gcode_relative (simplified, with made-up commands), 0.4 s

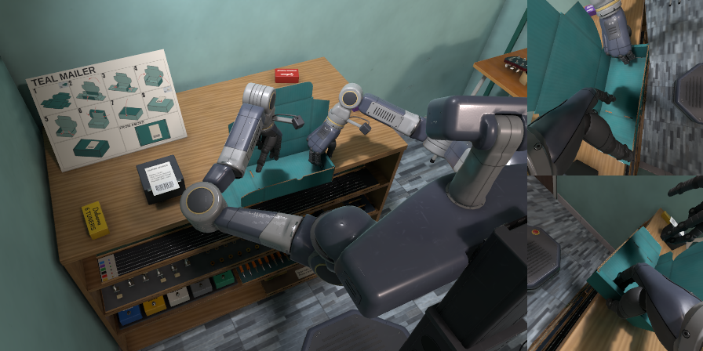R 517 -30 863, 2 -14 -99, -14 98 -14, 6, tips 17 36 124, 24 58 125, 6 55 124, -10 43 55, -22 42 51. L 494 180 973, -26 31 -91, -60 69 40, 96, tips 15 12 123, 23 -104 125, 6 -107 125, -10 -40 66, -22 -39 60. Base. Camera -250 533 1839, 60 -28 -75, -41 -91 1

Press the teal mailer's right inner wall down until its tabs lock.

T1 G91 G1 X0.6 Y-0.1 Z0.0 A0.0 B0.0 C0.3 S0.0
T1 M100 (index) -0.9 -1.1 0.0
T2 G91 G1 X-0.1 Y2.0 Z1.7 A-0.1 B-0.2 C-0.1 S96.0
